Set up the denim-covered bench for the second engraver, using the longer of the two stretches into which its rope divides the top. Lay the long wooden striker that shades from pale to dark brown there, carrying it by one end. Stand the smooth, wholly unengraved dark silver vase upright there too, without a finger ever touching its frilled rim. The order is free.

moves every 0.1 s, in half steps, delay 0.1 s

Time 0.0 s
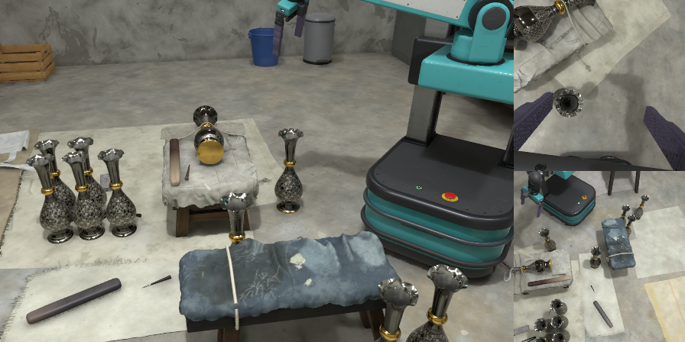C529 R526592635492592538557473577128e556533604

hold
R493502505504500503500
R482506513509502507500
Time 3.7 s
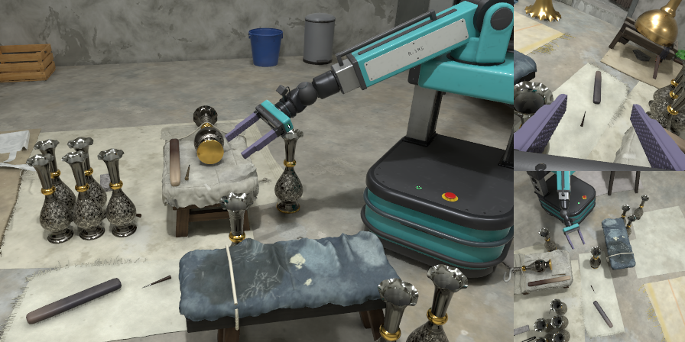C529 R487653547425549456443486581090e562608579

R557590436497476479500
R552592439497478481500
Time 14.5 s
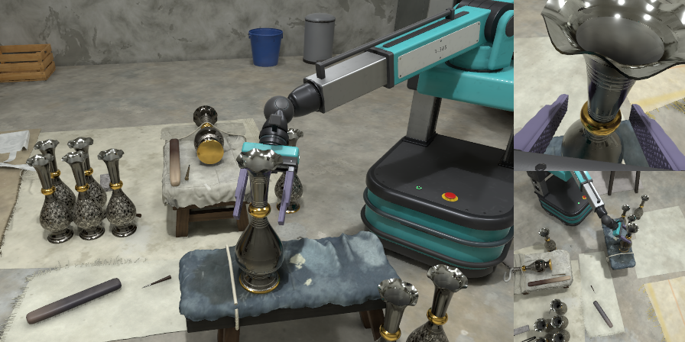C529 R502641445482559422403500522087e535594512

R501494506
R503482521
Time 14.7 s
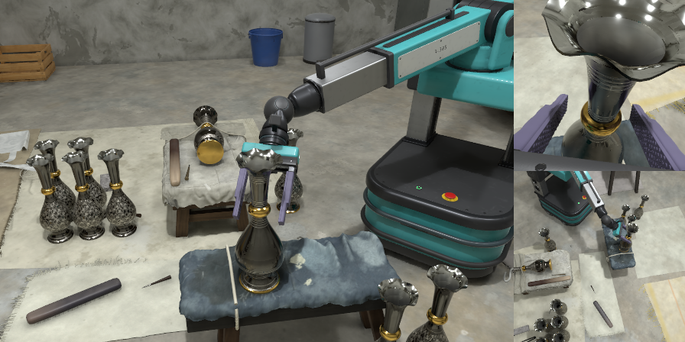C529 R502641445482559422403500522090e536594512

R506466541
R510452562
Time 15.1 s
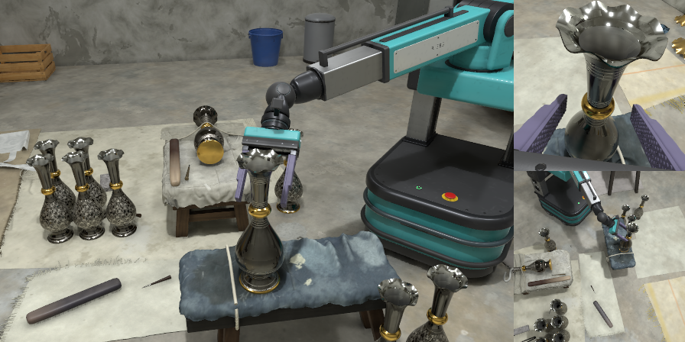C529 R504631457482559422403500523090e538586523

R519442596500502500500
R512460605500508500500
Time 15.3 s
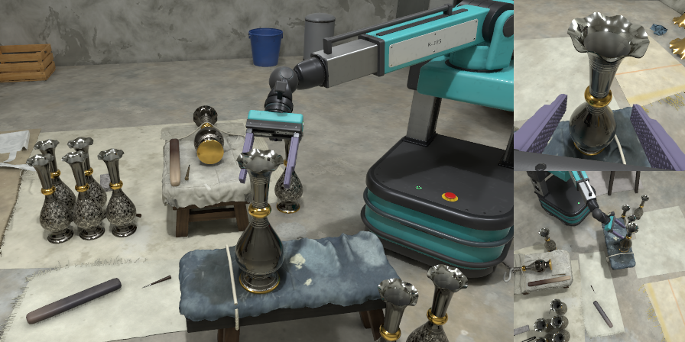C529 R505626464482559422403500523090e540582527

R505476612500512500500
R502490616500514500500
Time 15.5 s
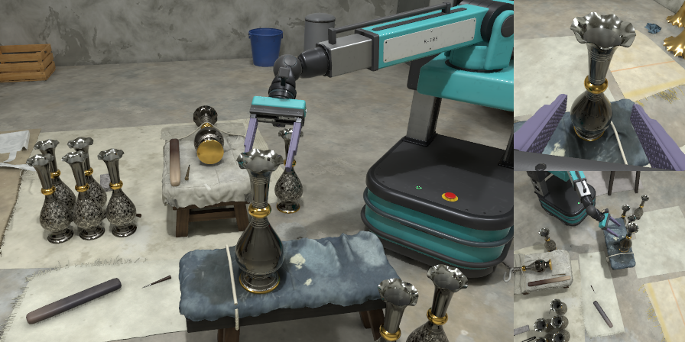C529 R506622479478559422404500527090e545578541

R494494614500518502500
R482490613497522504500
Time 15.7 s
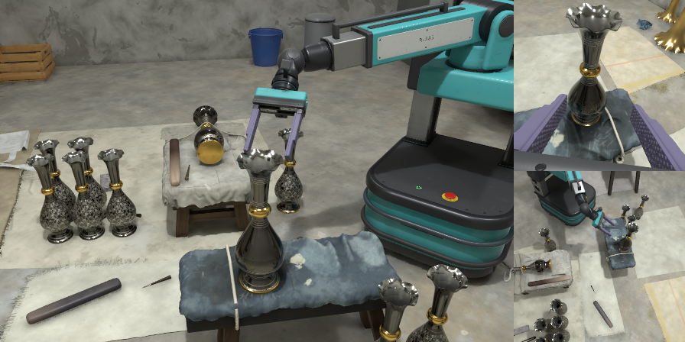C529 R506621491473559424406500533090e549577551

R464478602493526507500
R439462581488530510500
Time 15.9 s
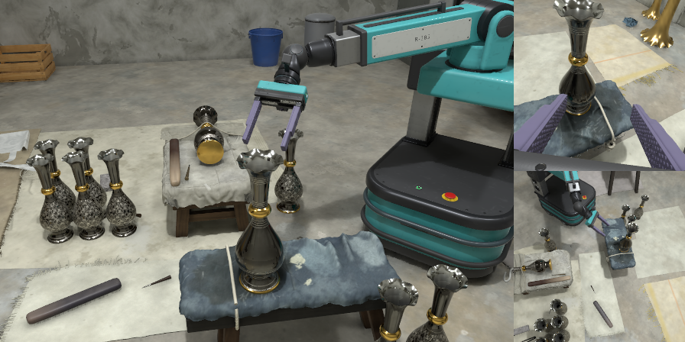C529 R503619502465556425409499542090e552577559

R418452560485532516500
R406444546483532518500
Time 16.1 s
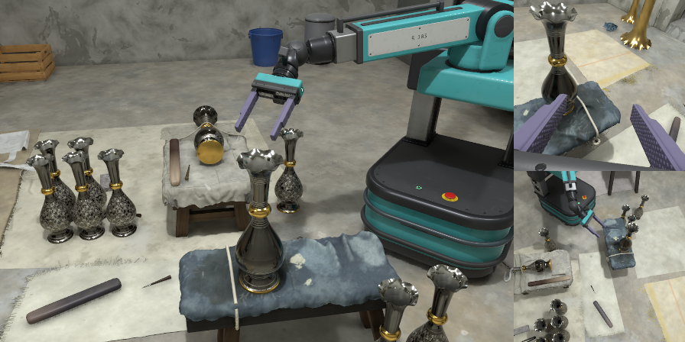C529 R495614508454550427414497552090e551576564

R400440541481532517500
R399436539481532517500
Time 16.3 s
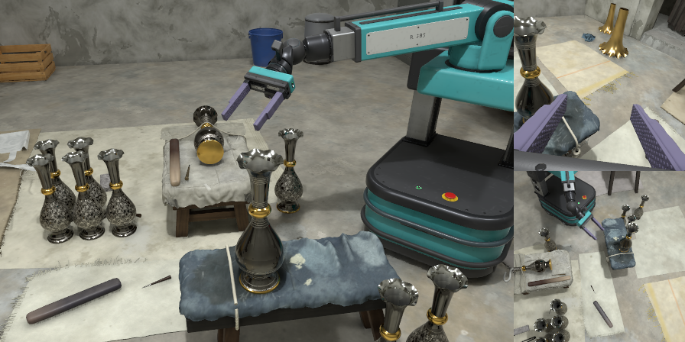C529 R487610512446544429419495559090e550576565

R399436539481532517500
R401436539481532517500
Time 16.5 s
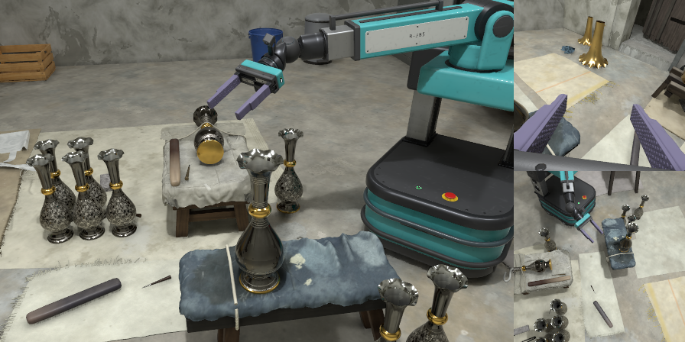C529 R474602517433534434429495570090e545575566

R402438541481534517497
R404440546481534515500
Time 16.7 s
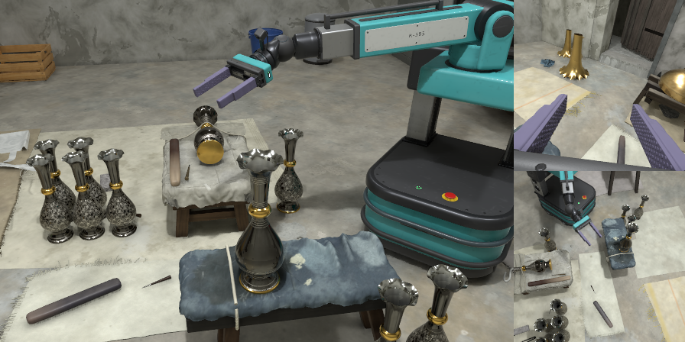C529 R463595521424526440437496578090e541574566

R407444550482536513500
R412448557482536511500
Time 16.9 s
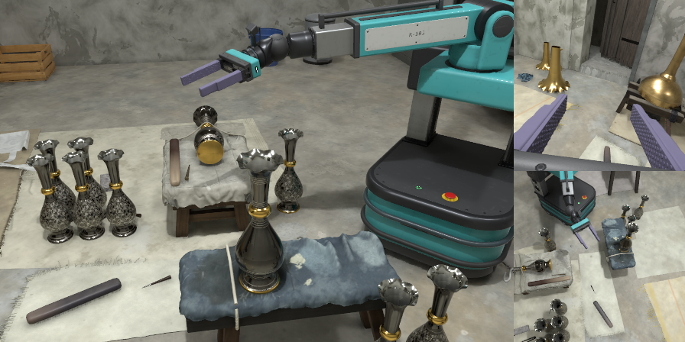C529 R454589526416519449448499585087e537574566

R418454560482536509496
R421458565481536507500
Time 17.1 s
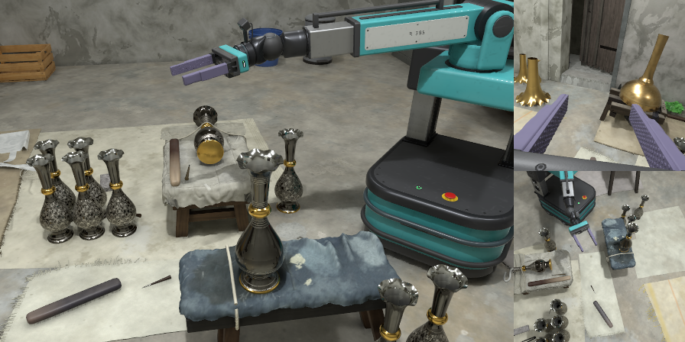C529 R447585531411514456456502590083e535574565

R426462569481536505500
R432468572483538503500
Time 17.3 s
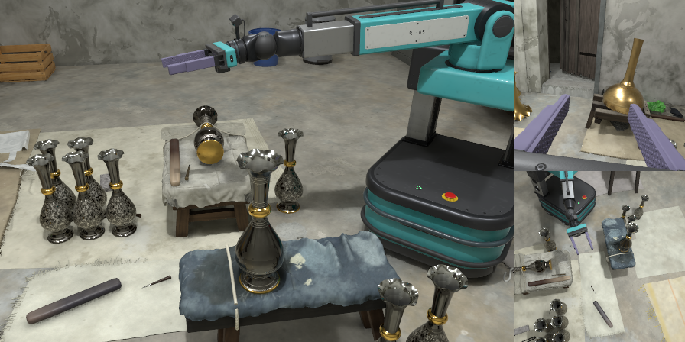C529 R437580540405509469470509595083e528572564

R438476575484538501495
R444482574482538499500
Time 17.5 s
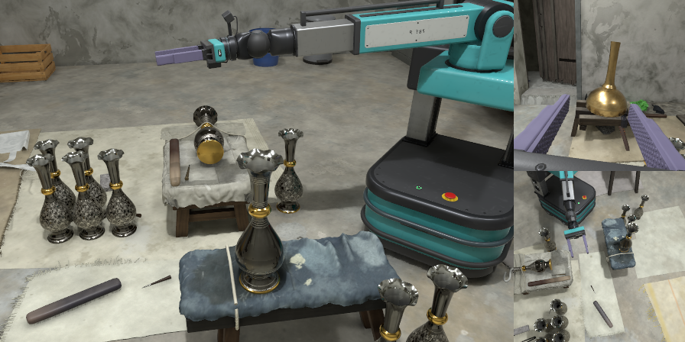C529 R430578547402507482483515597078e524572563

R447488577482536497500
R454496576483536495500
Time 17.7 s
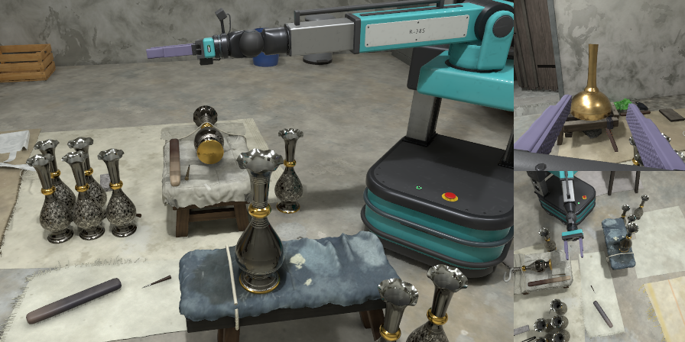C529 R425577555400507494496522598078e519571563

R460502575483536493495
R466508572483536491500
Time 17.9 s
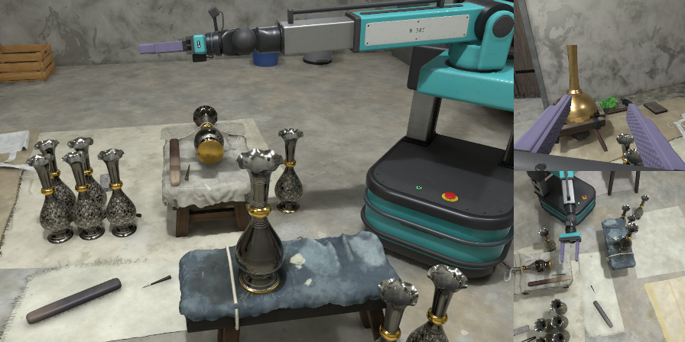C529 R420577563401509507509528596073e515569562

R473516571483536489500
R477524567484536487500
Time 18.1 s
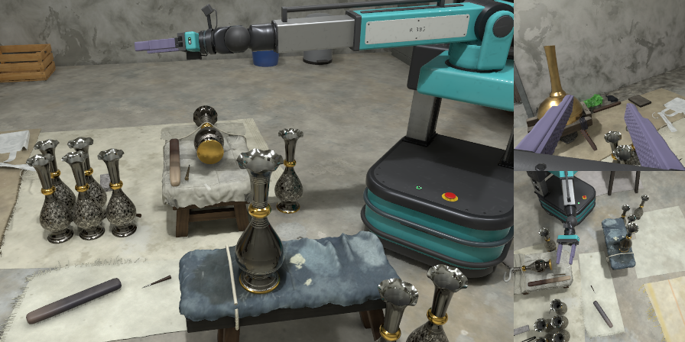C529 R417579571403514518522533592073e510568561

R482530560482534487495
R489534555482532485500
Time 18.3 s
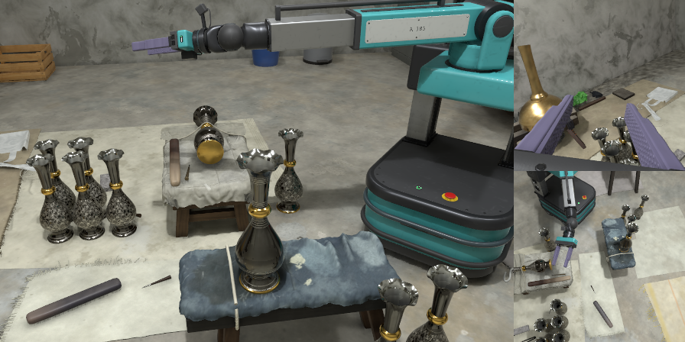C529 R416581576405518527532536588068e508567561

R494538550483532481500
R499542544483532479500
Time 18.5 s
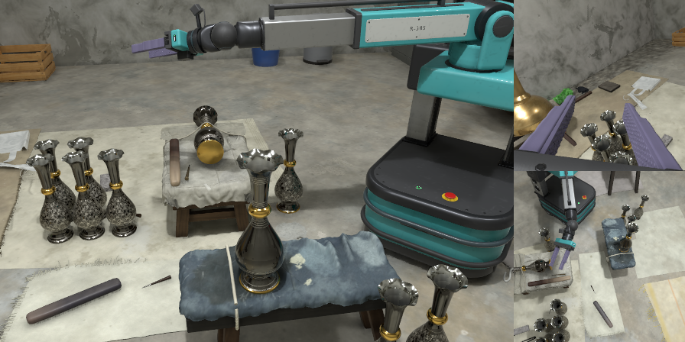C529 R415586583412528538546540579068e501566560

R502546537483530479496
R508548530481528477500
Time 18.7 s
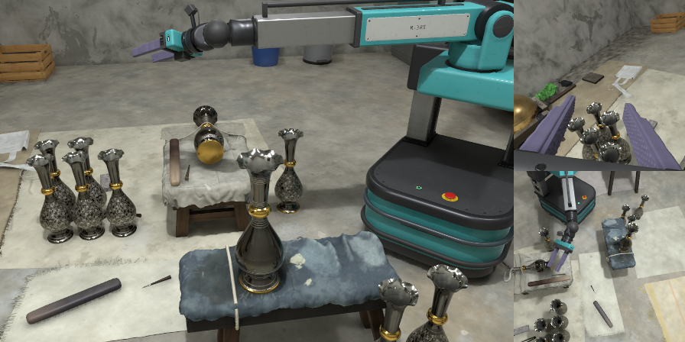C529 R415591587419537545557541571064e497564559

R513548522482526475500
R518548515482524473500
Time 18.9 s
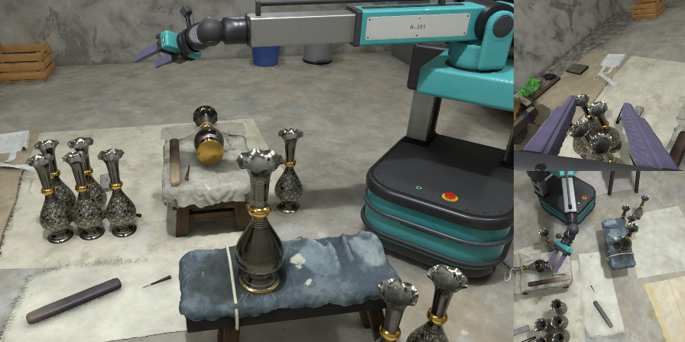C529 R416595589427547549567540562064e492563558

R521548507482524473500
R524548500482522473500
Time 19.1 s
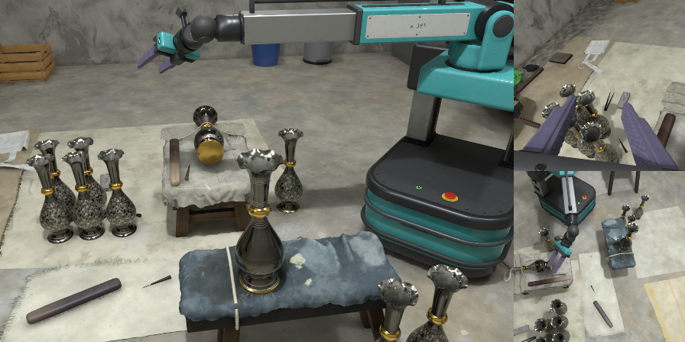C529 R418601590436557552576537554064e488561557

R528546492480520471500
R530542487481520469500
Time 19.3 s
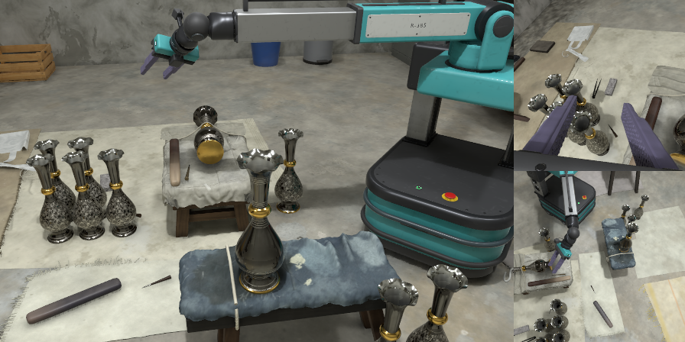C529 R421606590446566552583532546064e484560557

R531538481481518469500
R532534475481516469500
